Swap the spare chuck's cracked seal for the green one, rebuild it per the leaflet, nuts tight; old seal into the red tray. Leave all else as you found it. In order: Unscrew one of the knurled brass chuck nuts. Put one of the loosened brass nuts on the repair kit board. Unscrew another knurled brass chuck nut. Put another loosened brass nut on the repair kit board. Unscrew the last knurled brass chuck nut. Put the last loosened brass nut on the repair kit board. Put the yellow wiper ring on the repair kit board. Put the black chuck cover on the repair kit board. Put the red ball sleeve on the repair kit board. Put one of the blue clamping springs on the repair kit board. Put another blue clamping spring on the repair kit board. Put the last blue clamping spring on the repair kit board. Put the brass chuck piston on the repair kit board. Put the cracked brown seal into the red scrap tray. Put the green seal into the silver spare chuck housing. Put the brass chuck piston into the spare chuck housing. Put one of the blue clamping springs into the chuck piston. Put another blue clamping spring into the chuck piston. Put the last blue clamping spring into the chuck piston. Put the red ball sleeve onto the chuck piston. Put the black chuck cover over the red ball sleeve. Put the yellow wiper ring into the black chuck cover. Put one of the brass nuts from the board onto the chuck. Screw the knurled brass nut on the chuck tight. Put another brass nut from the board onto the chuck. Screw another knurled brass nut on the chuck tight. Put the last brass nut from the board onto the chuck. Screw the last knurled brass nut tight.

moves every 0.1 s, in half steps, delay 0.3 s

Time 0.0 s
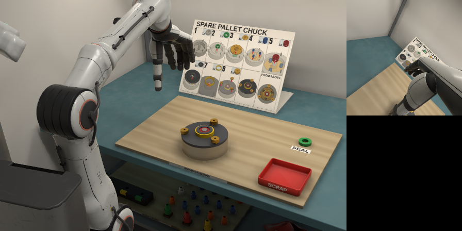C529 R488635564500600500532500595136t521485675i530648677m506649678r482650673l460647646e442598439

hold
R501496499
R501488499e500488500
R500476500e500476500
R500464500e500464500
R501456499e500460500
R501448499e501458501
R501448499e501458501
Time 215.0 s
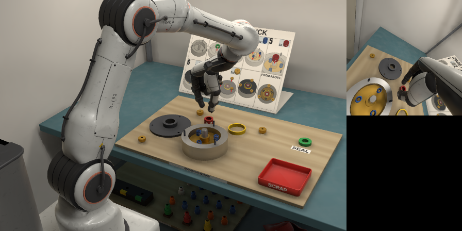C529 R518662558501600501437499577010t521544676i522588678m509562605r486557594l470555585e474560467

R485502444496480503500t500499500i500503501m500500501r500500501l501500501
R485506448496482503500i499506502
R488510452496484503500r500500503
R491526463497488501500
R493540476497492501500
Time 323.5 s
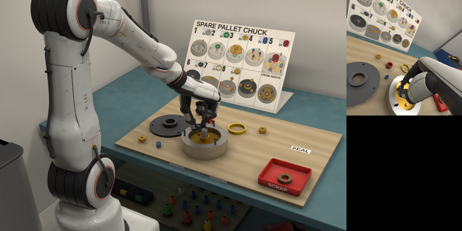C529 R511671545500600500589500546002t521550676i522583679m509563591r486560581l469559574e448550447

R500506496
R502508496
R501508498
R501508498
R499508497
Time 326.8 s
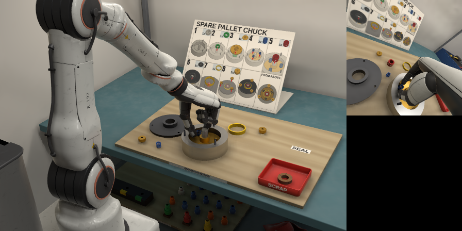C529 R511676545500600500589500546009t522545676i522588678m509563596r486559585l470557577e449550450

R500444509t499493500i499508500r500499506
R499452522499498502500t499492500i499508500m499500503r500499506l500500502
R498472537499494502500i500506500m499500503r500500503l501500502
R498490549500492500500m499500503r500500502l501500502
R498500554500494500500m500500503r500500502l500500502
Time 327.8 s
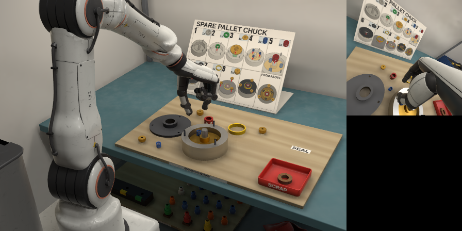C529 R511663560500600499586501552022t521536676i522597678m509563603r486557594l469556583e450551453

R500550496
R500530496
R500514496
hold
hold
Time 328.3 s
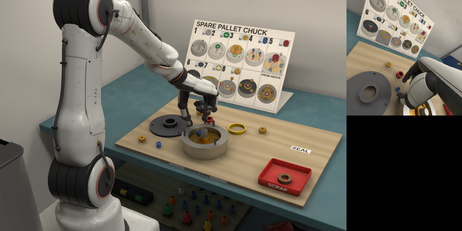C529 R511677563500600500585500553022t521536676i522597678m509562605r486557594l470555584e453553462

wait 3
R501498498
hold
hold
R501502498
R501508498
R501512498
R501514498
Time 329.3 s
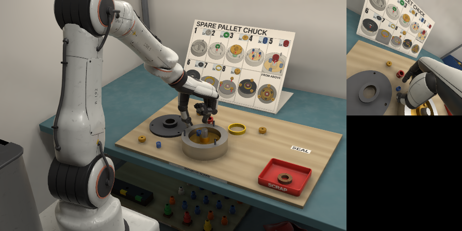C529 R511678563500600500585500553022t521536676i522597678m509562605r486557594l470555584e454553463

R499514497
R499514497
R499510497
R501506498
hold
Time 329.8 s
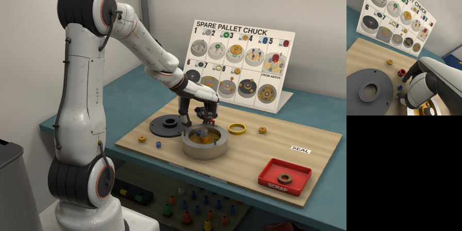C529 R511682563500600500585500553022t521536676i522597678m509562605r486557594l470555584e454554465

hold
Rt500502500i499496500
Rt500508500i500491500
Rt500511500i501487500
Rt500511500i501487500
Rt500509500i500493500
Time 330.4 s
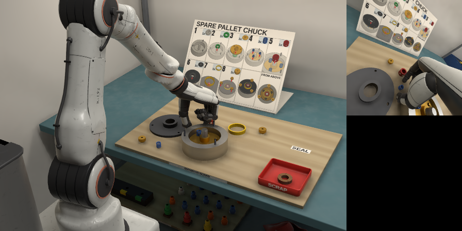C529 R511683563500600500585500553021t521536676i522597678m509562605r486557594l470555584e455555466

Rt500503500i500496499
Rt500499500i500496499
Rt500503499i501492498m500500498r500500498l500501499
Rt501506498i501492498m500499495r500500496l501500496
Rt501507498r500500496l501501496
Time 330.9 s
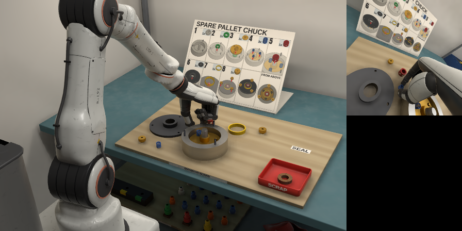C529 R511683563500600500585500553002t521549677i522583679m509562605r486557594l470555584e455554466

Rt501509497i501493498m500500495r500500496l501501496
Rt501508498m500500495r500500496l501501496
Rr499500496
Rt501506499i501494499m500500496r499501496l500501497
Rt500503499i500496499m500501496r499501497
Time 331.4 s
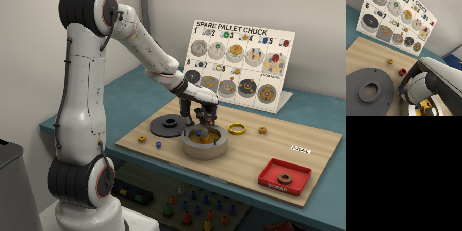C529 R511683563500600500585500553001t521548676i523580678m509561600r486557590l470556580e455555466

Rm500501498r500502498l500501499
Rm500500501r500502500l500500501
Rt501505499r500501501
hold
hold
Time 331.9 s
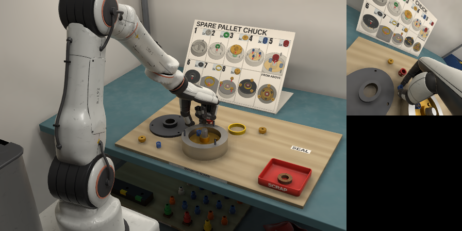C529 R511683563500600500585500553002t521548676i523579679m509563594r486558584l470558576e455555466

Rt500502499i500498499
Rt500499500i500499500
Ri500501500
Rt500498500i500502500
Rt500498500i500503500
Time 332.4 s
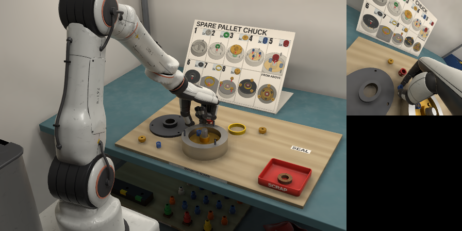C529 R511683563500600500585500553001t521548676i523580679m509562596r486559585l469558577e455555466

Rt500497500i499503500
Rt500496500i499507500m500500503r500500503l500499502
Rt500498500l501498504
Rt500501500m500501505l501498504
Rm500500503r500500503l501499504
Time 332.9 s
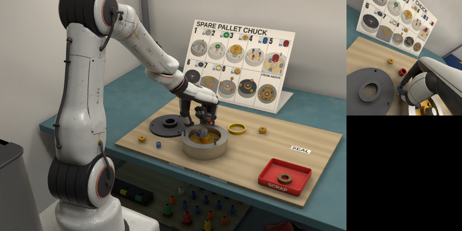C529 R511683563500600500585500553006t521545677i523582679m509562596r486559585l469558577e455555466

Rm500500503
Rm499500503r500500503l500500503
R498500499m499500503r500499502
R496500500r500499502
R495498502m500499502r500499502
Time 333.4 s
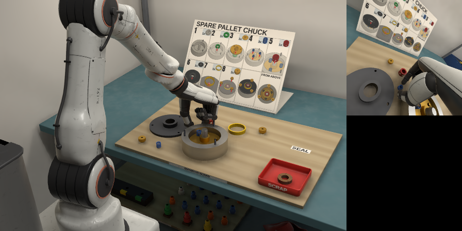C529 R511683563500600500585500553010t521544677i522588678m509562601r486558590l470555583e455555466

R495498502
Rm500500501
hold
hold
hold
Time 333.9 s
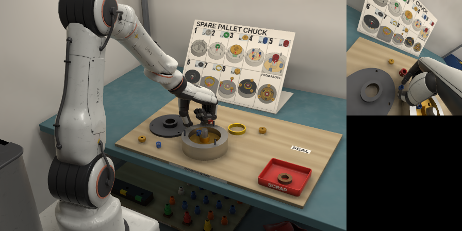C529 R510683563500600500585500553009t521545677i522589678m509562605r486557593l469555585e455555466

Rt500505500i500494500
hold
Rt500505500i500493500
Rt501500500i500497499
Rt501503499i501494498m500500498r500500499l501500499
Rt501507498i501492497m500499495r500500496l501501496
Ri501494498m500500495
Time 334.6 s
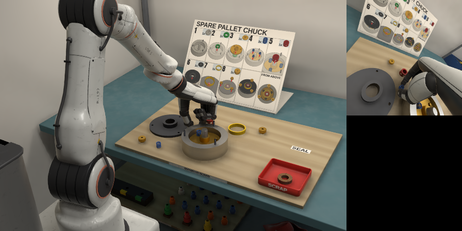C529 R510683563500600500585500553003t521549677i522583679m509562605r486557594l469555585e455555466

Rt500506498i501496499m500500495r500500496l501501496
Rt500504499i500498500m500500496r500500496l500501497
Rm500500496l500501497
Ri500496499r499501497
R499494497
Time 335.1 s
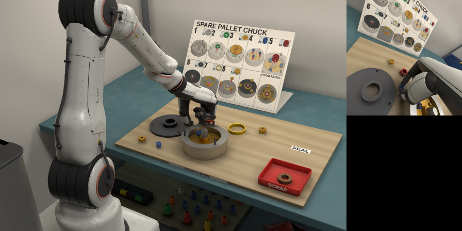C529 R510683563500600500585500553002t521549676i523582678m509562600r486557589l470556580e455555466

R499484497
R500466500
R500448500
R499436497
R499432497
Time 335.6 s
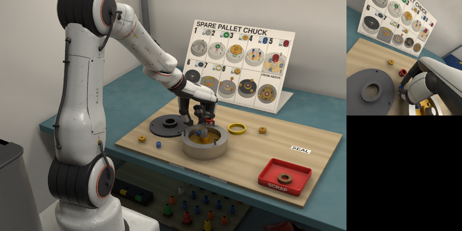C529 R510681563500600500585500553002t521548677i522582679m509562597r486558586l470557577e454554465

R503438495500496500500
R507452488500488500500t501505499m500500499
R513468477499480502500r500501499
R515484472499472502500t501504499
R517492468499468502500r500501500
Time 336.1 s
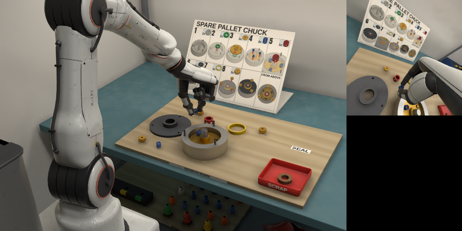C529 R510665563501600500584499555002t521548677i522582678m509562597r486558586l470557577e451551457

R516496468499470502500t501505499
R516496470502472501500t501507498i501494498m500500498r500501499l500500499
R515498472502472501500t500508498i501493498m500500497r500501497l500501498
R515500472500474500500m500500496l500501497
R515500474500476500500r500501497
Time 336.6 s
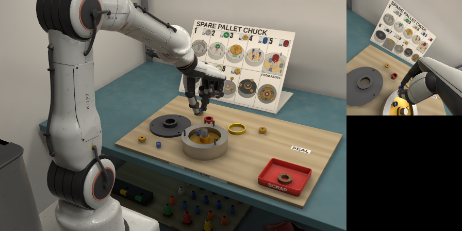C529 R514662556500600499566501575002t521549677i522582679m509563596r486559585l470557577e450550449

R514500475500476500500t501508498m500501497l501501498
R515498474500472500500r499501498
R514498471501470503500
R514500471501472503500
R515500472500470500500
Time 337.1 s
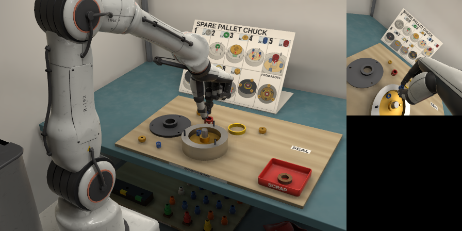C529 R518662549501600500546500589002t521549676i522582678m509564591r486560581l469559574e450550446

R516500470500468500500
R517504468499468502500
R516510470499470502500
R513524477499478502500
R509538484500484500500
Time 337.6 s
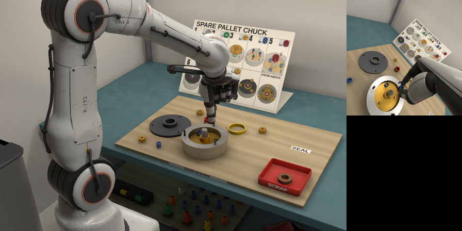C529 R523662541501600500519500598002t521549676i522582679m509564591r485560581l469559573e453550446

R503540490
R500530496
R499514497t502506498i501494498
R498504499500500500500t502504499i501496499m500499501r500500501l500499501
Rm500499503r500499503l501499502
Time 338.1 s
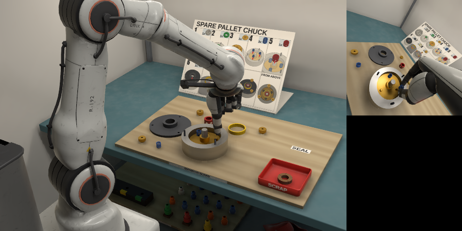C529 R525670537500600500504500600002t521549676i522582679m509564591r485560581l469559573e459551450

Rm500499504l501498503
Rm500499504r500499503
R501502498
R501506498
R501508498
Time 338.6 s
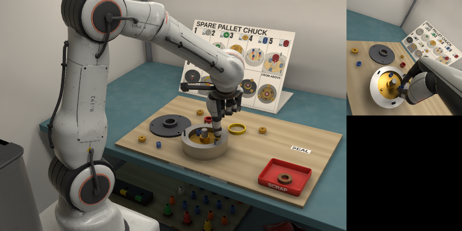C529 R525671537500600500504500600002t522549676i523582679m509563594r486559584l469558576e460552450

R501508498
R498508499
R498498499
hold
hold
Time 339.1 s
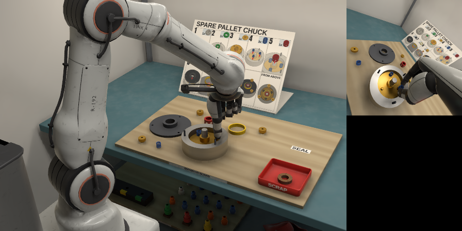C529 R526672537500600500504500600002t522549676i523582679m509562596r486559585l469557577e461552451

hold
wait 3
R498494499
R500494500
hold
R500504500
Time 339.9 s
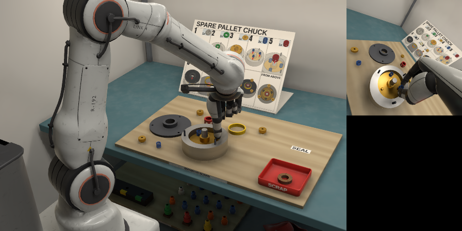C529 R525672537500600500504500600002t522549676i523582679m509562596r486559585l469557577e461552451

R500506500
R498508499
R498508499
R500508500
R500508500
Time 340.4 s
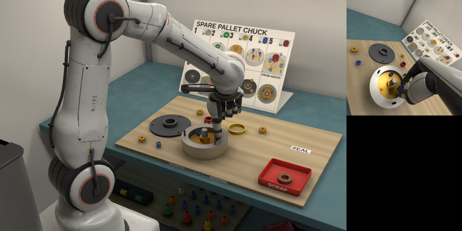C529 R526673538500600500504500600002t522549676i523582679m509562596r486559585l469557577e461552451

R501508498
R501498498t498505499i500495498m500500501r500500501l501500501
hold
Rm500500499r500501500
Rr500500499l500500499
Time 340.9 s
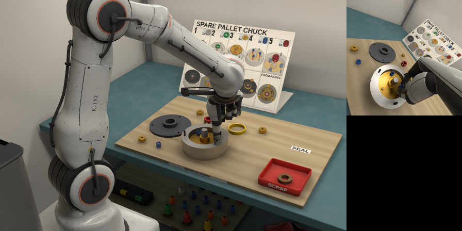C529 R525675538500600500504500600002t524549676i523582679m509562596r486559585l469557577e462552452

hold
hold
R501490498i501494499
R501484498t498506498i501493498m500500499r500501499l501501499
R501480498t498507498m500501497r500501498l501501498
R499482497i501492498m500501497r500501497
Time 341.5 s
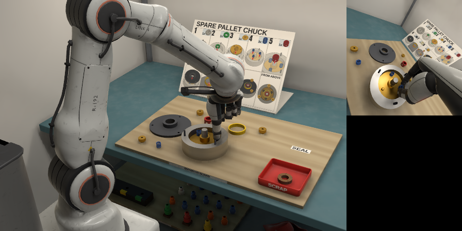C529 R525674538500600500504500600002t523549677i522582678m509562595r486559585l469557577e462552452

Rt500506498i501494498
Rt501504499i501496499m500499500r499500500
Rm500499502r500500502l500500502
R500498500m500499503r500499503
Rl501499502
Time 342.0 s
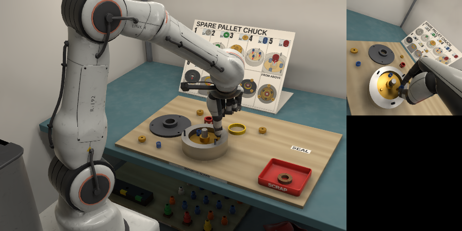C529 R525671537500600500504500600002t520549676i523581678m509563592r486560582l470558575e460552450

R498498499500502500500
R498500499500504500500
R498500499500506500500
R498500499500506500500
R498500499500506500500
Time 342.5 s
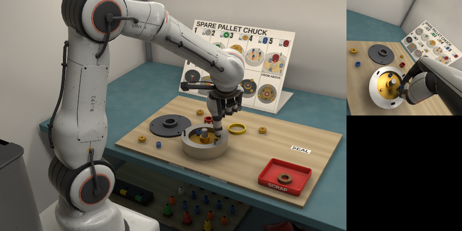C529 R525671538500600500505500600002t520549677i523582679m509562595r486559585l470557577e460552451

R498500499500506500500
R496500498500506500500t502505499i500496499m500500501r500500501l500500501
R498500499500504500500
R498500499501504498500
R498500499501506498500
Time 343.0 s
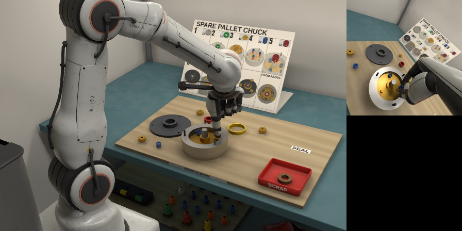C529 R525671538499600500511500599002t520549677i523582679m509562595r486559585l470557577e459551450

R498498499500504500500
hold
hold
hold
hold
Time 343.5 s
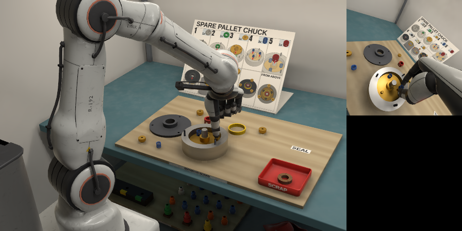C529 R525671538500600500514500599002t522549677i522582679m509562596r486559586l469557578e458551449

R499500497
R499502497500498500500
R501504498500496500500
R501506498
R501508498
R498508499
R498508499
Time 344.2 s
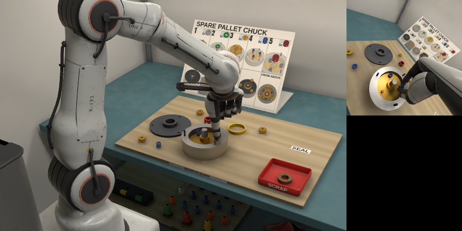C529 R525672538500600500512500599002t522549677i522582679m509562596r486559586l469557578e459551450

R498508499
R499508497
R500498500
R500494500
hold
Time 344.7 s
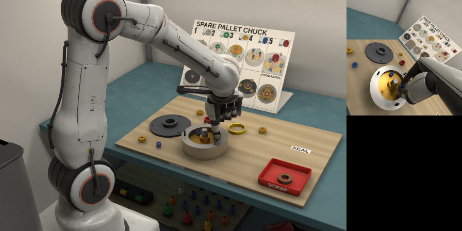C529 R525675538500600500512500599002t522549677i522582679m509562596r486559586l469557578e460552451

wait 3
R499498497501500498500
R499498497502500496500
R498498499501498494500
R496498498499498493500
hold
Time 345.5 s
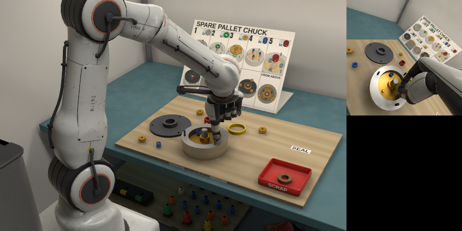C529 R525675538500600500512500599002t522549677i523582679m509562596r486559586l469557578e460552451

R498496499500500496500
R497498501498498495500
R496498500498498495500
R496500498498498495500
R496498498499498493500
